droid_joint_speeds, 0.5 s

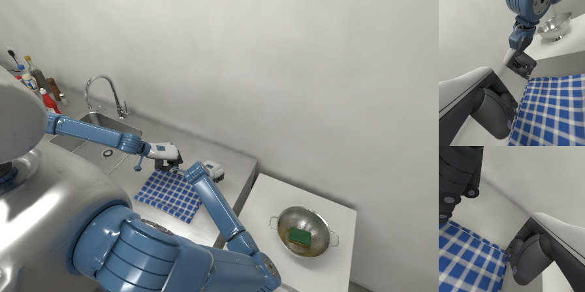R joints 25 30 -56 111 4 -78 60, 642 -82 103, 3 0 -100, 100 0 3, 0, tips 30 62 114, 25 68 177, 9 62 106, -14 57 94, -31 55 85. L joints 54 52 -89 120 24 -39 45, 589 80 166, 12 -13 -99, -70 69 -17, 0, tips 30 -62 114, 24 -68 177, 9 -62 105, -15 -58 94, -31 -55 85. Torso joints 637. Camera -10 -437 1149, 63 29 -72, 45 -89 3

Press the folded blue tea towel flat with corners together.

[-0.03, -0.03, -0.02, -0.09, -0.05, 0.09, 0.02, 1.00, 0.000, 0.000, 0.000, 0.000, 0.000, 0.000, 0.000, 0.000, 0.000, 0.000, 0.000, 0.000, 0.000, 0.000, 0.000, 0.00, 0.00, 0.00, 0.00, 0.00, 0.00, 0.00, 1.00, 0.000, 0.000, 0.000, 0.000, 0.000, 0.000, 0.000, 0.000, 0.000, 0.000, 0.000, 0.000, 0.000, 0.000, 0.000, 0.000]
